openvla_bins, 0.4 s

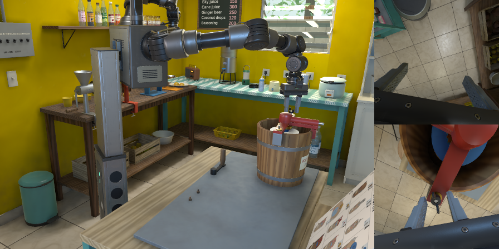R 473 -65 1400, -2 96 29, -99 2 -14, 40. L -95 -532 2076, -1 95 30, -45 -27 85, 110. Base. Camera 640, 1 -95 -30

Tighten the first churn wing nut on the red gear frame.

112 127 107 128 87 115 92 128 128 128 128 128 128 255 128 128 128
